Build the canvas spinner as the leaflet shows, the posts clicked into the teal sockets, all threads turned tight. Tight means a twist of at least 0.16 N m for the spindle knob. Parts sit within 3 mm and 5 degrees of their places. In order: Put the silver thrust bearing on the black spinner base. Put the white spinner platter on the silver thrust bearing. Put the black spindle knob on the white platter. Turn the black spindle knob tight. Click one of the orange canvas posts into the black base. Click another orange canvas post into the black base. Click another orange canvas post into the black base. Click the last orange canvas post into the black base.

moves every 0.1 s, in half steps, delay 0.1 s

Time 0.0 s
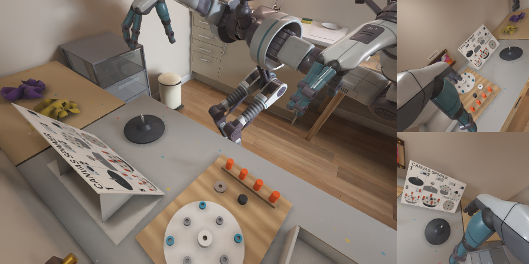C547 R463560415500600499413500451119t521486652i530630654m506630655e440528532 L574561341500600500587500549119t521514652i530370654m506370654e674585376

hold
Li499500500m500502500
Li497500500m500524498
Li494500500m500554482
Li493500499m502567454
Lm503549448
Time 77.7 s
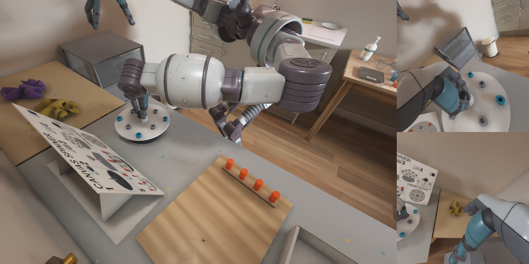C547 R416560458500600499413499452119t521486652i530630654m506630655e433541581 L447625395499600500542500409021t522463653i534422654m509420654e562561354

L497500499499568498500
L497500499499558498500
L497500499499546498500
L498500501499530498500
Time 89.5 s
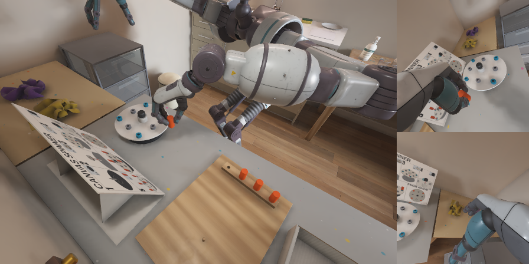C547 R416560458500600499413499452119t521486652i530630654m506630655e433541581 L476608371501600500600499498012t523458652i534425655m510425655e613558350

L395502545t503465485
L393502546
L393502546
L395502545
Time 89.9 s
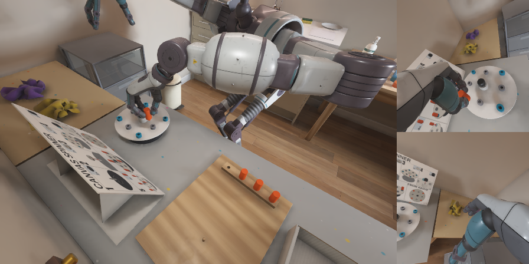C547 R416560458500600499413499452119t521486652i530630654m506630655e433541581 L454609381501600500600499498012t522458652i534425655m508426655e589551350

L395502545e394480518
L395502545e391486523
L399508544t503466485e395494526
L416526537e415502523
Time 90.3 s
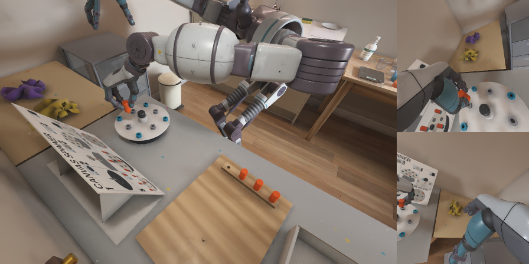C547 R416560458500600499413499452119t521486652i530630654m506630655e433541581 L432609390501600500600499498012t522458652i534425655m508426655e566547355

L438548527e438512517
L466550512e464520507
L490542502
L499522496
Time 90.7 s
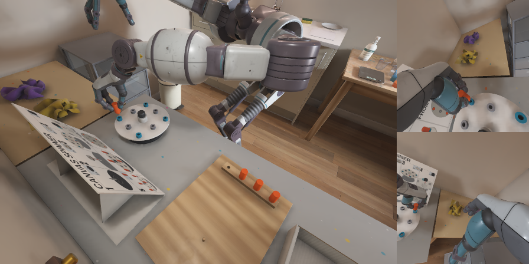C547 R416560458500600499413499452119t521486652i530630654m506630655e433541581 L423618394501600500600499498012t522458652i534425655m508426655e557550357

hold
hold
hold
L502506499498500507500
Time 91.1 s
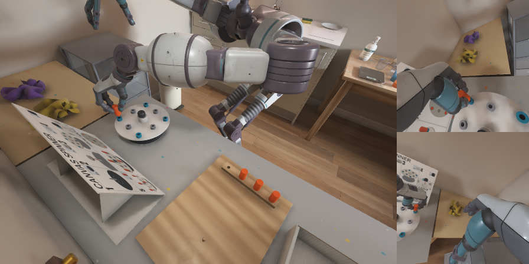C547 R416560458500600499413499452119t521486652i530630654m506630655e433541581 L423619394500600500600500499012t522458652i534425655m508426655e557551357

L504510499498500511500t502466486
L504510499
L502508499
L498508501
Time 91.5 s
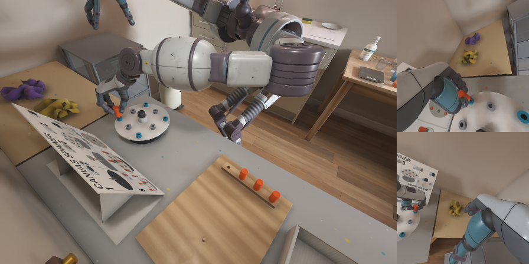C547 R417560458500600499413499452119t521486652i530630654m506630655e433541581 L424621393495600499600505499012t522458652i534425655m508426655e559552356

L498512501t502467485
L500514500t502467486i497520492m499519490
L502518499
L502522499t502466485i496520492
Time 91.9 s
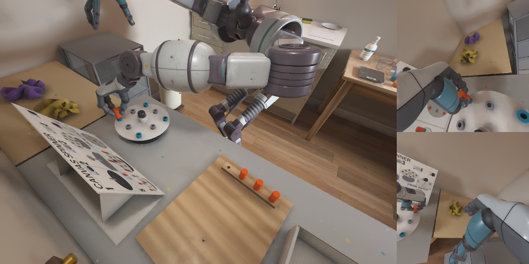C547 R416560458500600499413499452119t521486652i530630654m506630655e433541581 L423624394495600499600505499011t521458652i535426654m508426654e559553356

L501526502
L501528502
L500534500
L499534498t506463483
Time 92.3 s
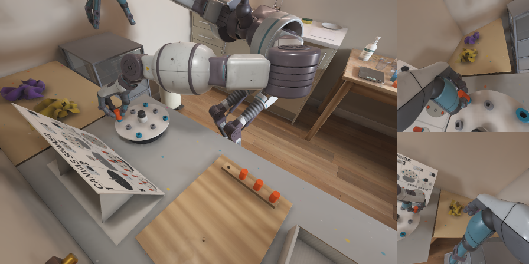C547 R417560458499600499413499452119t521486652i530630654m506630655e433541581 L423625394494600499600506498011t520458652i534426654m507426654e558553356

L501530497t506462482i496521492m500520490
L501518497t507461481i496522491m500521489
L501504497
L501494497
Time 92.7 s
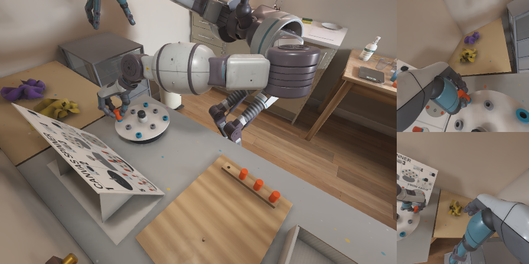C547 R416560458500600499413499452119t521486652i530630654m506630655e433541581 L423625394495600499600505498011t520457652i534426655m507425654e558553356

L499488498500500500500
L500488500
hold
Lt505462482i496521491m500520490
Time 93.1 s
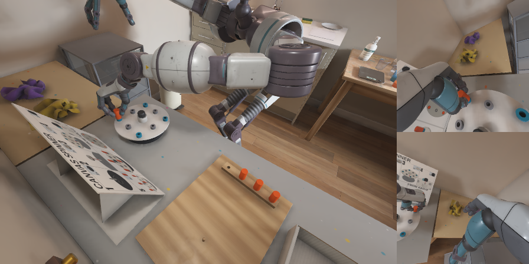C547 R416560458500600499413499452119t521486652i530630654m506630655e433541581 L424624394495600499600505498011t521457652i534426655m507425654e559552356

Lt505463483
Lt504471488i497515494m500515493
L500500500t501490497i499505498m500505498e497508499
L500502500t500501500i501500500m500499500
Li500499500
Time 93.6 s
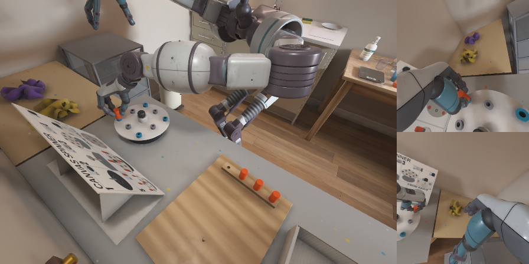C547 R416560458500600499413499452119t521486652i530630654m506630655e433540581 L423624394495600499600505498014t521459652i534425655m507425654e559553356

Lm500499500
Lt500500499i499499500
L500496500t500502500i500497500m500497500
L500480500t500507500i500493500m501493500
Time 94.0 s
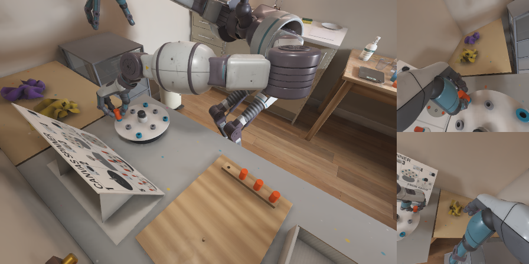C547 R416560458500600499413499452119t521486652i530630654m506630655e433541581 L423624394495600499600505498018t521460652i534422655m507423655e559553356

L504462499t501505501i500496500m501495500
L522452490t501506501i500495500m502495500
L546456479t501505501i500496500m501496500
L572470465m501497500
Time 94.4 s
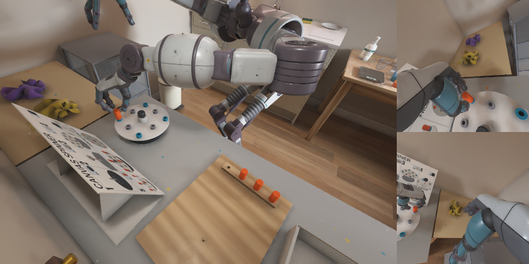C547 R416561458500600499413499452119t521486652i530630654m506630655e433541581 L428615392495600499600505498031t521467653i534416655m508416655e564549355

L592490455501500497500e595512475
L599500451t500501500e604520476
L599502451e604524481
L597496451e608520486
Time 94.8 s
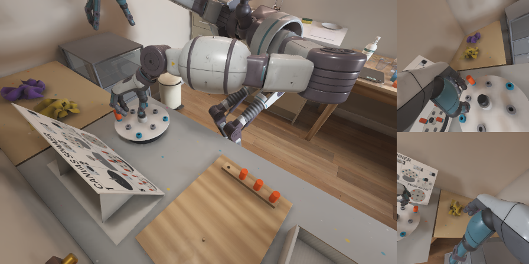C547 R416560457500600499413499452119t521486652i530630654m506630655e433541581 L448614382495600499600505498035t522469653i534414655m509414655e586553350

L600500453501500497500e605524491
L600500453500500496500e607530495
L599500451
L599500451
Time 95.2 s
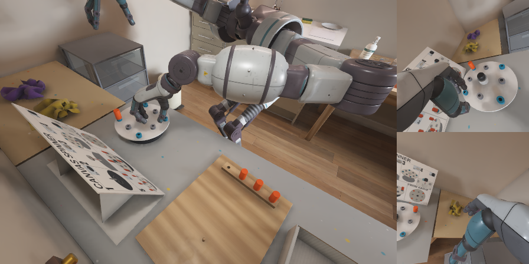C547 R416560458500600499413499452119t521486652i530630654m506630655e433541581 L469614372496600499600504498035t522469653i534414655m509414655e608559349

L601500450501500497500
L601500450
L599500451
L599500451500500496500
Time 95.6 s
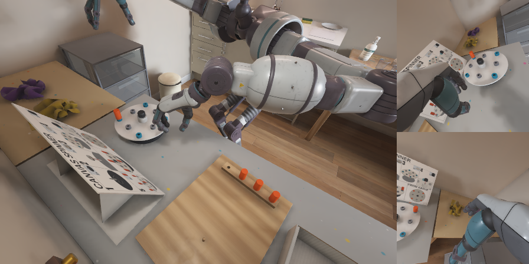C547 R416560458500600499413499452119t521486652i530630654m506630655e433541581 L490614362496600500600504498035t522469653i534414655m509414655e630566352

L599500451
L599500451
L600500453
L601500450
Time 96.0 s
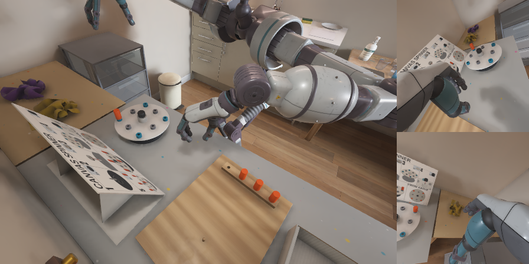C547 R416560458500600499413499452119t521486652i530630654m506630655e433541581 L510614353497600500600503498035t522469653i534414655m509414655e649576359

L601500450500500496500e571542538
L599500451e563536538
L599500451e562536541
L599506451
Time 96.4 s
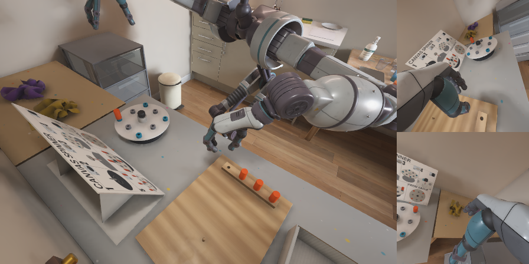C547 R416561458500600499413499452119t521486652i530630654m506630655e433541581 L531614343498600500600502498035t522469653i534414655m509414655e664586368

L593516453
L572540463
L549558476500500496500
L523558487
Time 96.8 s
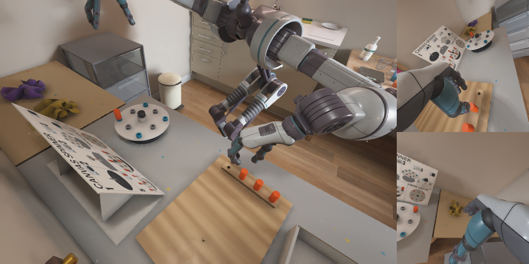C547 R417560458500600499413499452119t521486652i530630654m506630655e433541581 L547622335499600500600501498035t522469653i534414655m509414655e673593376

L507544495
L499522498
L500508500
hold
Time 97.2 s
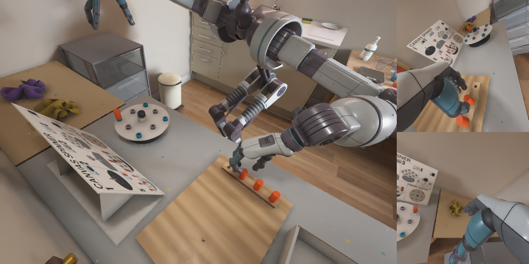C547 R416560458500600499413499452119t521486652i530630654m506630655e433541581 L548627335500600500600500498035t522469653i534414655m509414655e674594376

hold
L500512500
L500524500
L500532500e506496504
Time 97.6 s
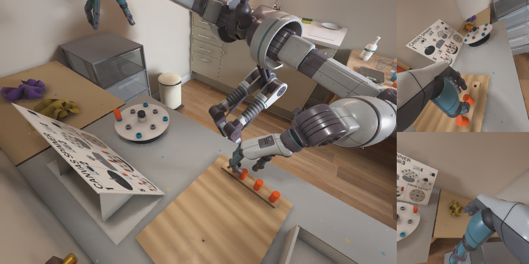C547 R416560458500600499413499452119t521486652i530630654m506630655e433541581 L548630335500600500600500498035t522469653i534414655m509414655e674594377

L500530500t500498500i500503500m500502500
L500528500t500495500i500506500m500506500
L500522500t500492500i500509500m500509500
L500512500t500490500i500510500m500510500
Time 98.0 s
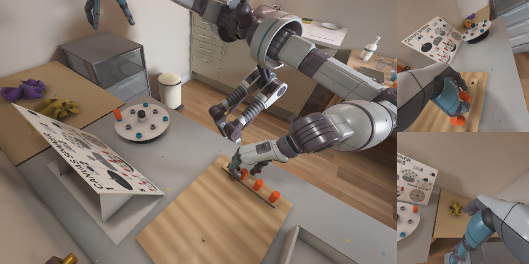C547 R416560458500600499413499452119t521486652i530630654m506630655e433541581 L548636335500600500600500498025t522465653i534420655m509420655e675594377

L500504500t500490500i500506500m500506500
Lt500497500i500506500m500506500
Lt501486495i498508497m500508496
L500498500t503471488i497516494m499515492
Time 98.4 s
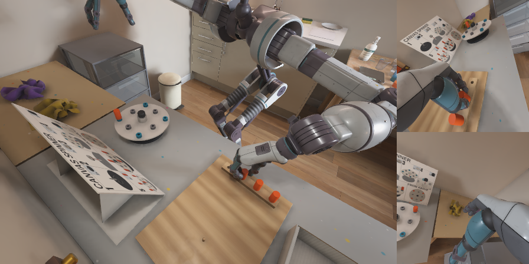C547 R416560458500600499413499452119t521486652i530630654m506630655e433541581 L548636335500600500600500498015t521461654i534426655m509425655e675594377

L500482500t505461482i496519491m499518489
L498458501t505461481i496520491m498519490
L493430505t505460481i496521491m498520490
L485414512i496522491m498521489
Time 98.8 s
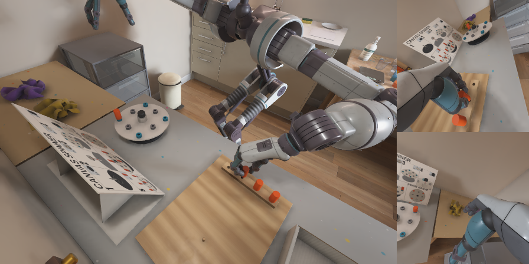C547 R416560458500600499413499452119t521486652i530630654m506630655e433541581 L547628335500600500600500498012t522457652i534425654m507425654e674593376

L461422532t505462482
L436442551e467468468
L420468566500500500500e459462464
L414490572e455462463
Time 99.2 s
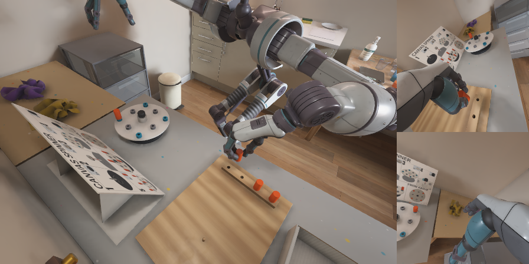C547 R416560458500600499413499452119t521486652i530630654m506630655e433541581 L536615344500600500600500498011t521457652i534426654m507425654e667588370

L411500576
L411502576
L411500576
L410500574
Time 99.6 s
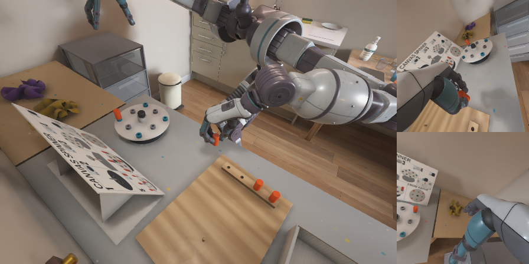C547 R416560458500600499413499452119t521486652i530630654m506630655e433541581 L517615360501600500600499498011t521457652i534426654m507425654e654579362

L412502573
L412502573
L413500575
L411500576e403456470
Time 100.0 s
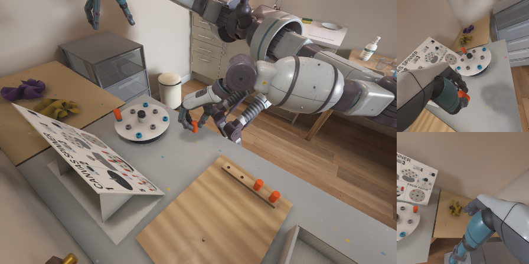C547 R416560458500600499413499452119t521486652i530630654m506630655e433541581 L499615375501600500600499498011t521457652i534426654m507425654e636568354

L411500576
L410502574
L412500573
L412500573e388458492
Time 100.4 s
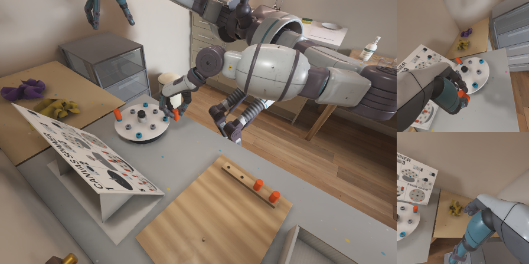C547 R416560458500600499413499452119t521486652i530630654m506630655e433541581 L480615391501600500600499498011t521457652i534426654m507425654e613559350

L413500575e384464498
L413500575e382470503
L410500574e382470509
L412500573e381470518
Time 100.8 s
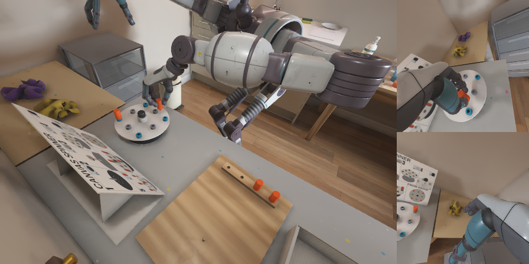C547 R416560458500600499413499452119t521486652i530630654m506630655e433541581 L461615406501600500600499498011t521457652i534426654m507425654e587551350

L421502568t504463482i496523490e393474522
L430502558e410486521
L454514538e437500515
L477524519e468508505
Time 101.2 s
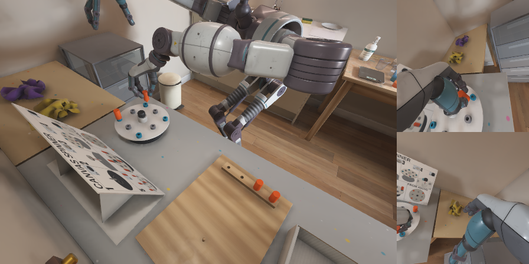C547 R416560458500600499412499452119t521486652i530630654m506630655e433541581 L447616419501600500600499498011t521457652i534426654m507425654e568548354

L493520505e488506502
hold
L502502499
hold
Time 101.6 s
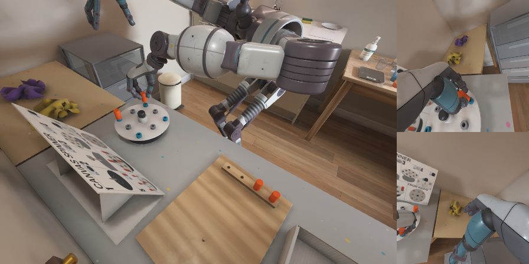C547 R416560458500600499413499452119t521486652i530630654m506630655e433541581 L446619419500600500600500499011t521457652i534426654m507425654e566548355

hold
L501504502502500506500
L501508502502500510500
L503510501
